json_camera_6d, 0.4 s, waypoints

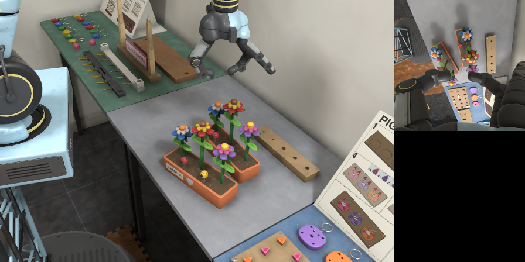R 62 -145 970, -1 77 64, 96 -17 22, 34, tips 0 -30 158, 30 124 158, 0 28 160, -30 125 157. Camera 794, 2 -78 -63
{"arm": {"position": [0.062, -0.145, 0.970], "rotation": [-0.283, -0.616, 0.735, 0.959, -0.173, 0.224], "gripper": 0.034, "thumb": [0.000, -0.030, 0.158], "index": [0.030, 0.124, 0.158], "middle": [0.000, 0.028, 0.160], "ring": [-0.030, 0.125, 0.157]}}

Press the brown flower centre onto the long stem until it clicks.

{"arm": {"position": [0.042, -0.158, 0.949], "rotation": [-0.283, -0.608, 0.742, 0.959, -0.160, 0.235], "gripper": 0.040, "thumb": [0.000, -0.032, 0.158], "index": [0.030, 0.125, 0.157], "middle": [0.000, 0.031, 0.160], "ring": [-0.030, 0.125, 0.157]}}
